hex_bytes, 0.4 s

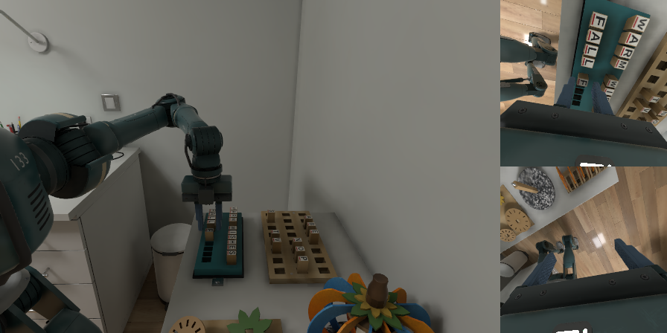R -208 142 -50, 0 100 0, -22 0 -97, 110. L -92 382 590, 1 100 -1, 100 -1 3, 32. Base. Camera 432, 0 36 93, 100 -1 0

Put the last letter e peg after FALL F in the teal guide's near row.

8008008008008008000007E0B34754800800800B5F800800800
